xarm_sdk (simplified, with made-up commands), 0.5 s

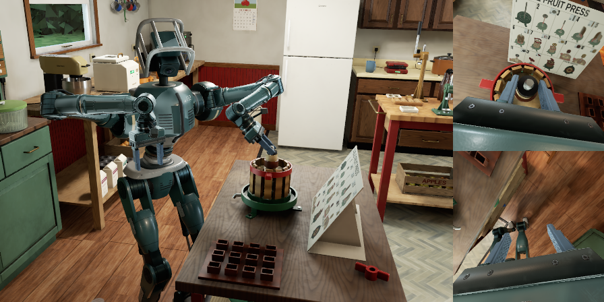R 364 -291 277, 1 1 -100, -5 -100 -1, 75. L 484 198 254, 58 44 -69, 60 -80 0, 41. Base. Camera 1507 -981 799, -70 63 -34, 67 74 2
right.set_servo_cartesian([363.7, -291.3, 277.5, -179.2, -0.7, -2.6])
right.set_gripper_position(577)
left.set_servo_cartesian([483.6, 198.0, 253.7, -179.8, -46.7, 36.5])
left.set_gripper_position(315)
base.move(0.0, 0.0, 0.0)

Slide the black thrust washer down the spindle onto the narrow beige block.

right.set_servo_cartesian([364.1, -291.0, 277.4, -179.2, -0.6, -2.6])
left.set_servo_cartesian([483.6, 198.0, 253.7, -179.7, -46.4, 36.4])
left.set_gripper_position(447)
base.move(-0.1, 0.0, 0.0)
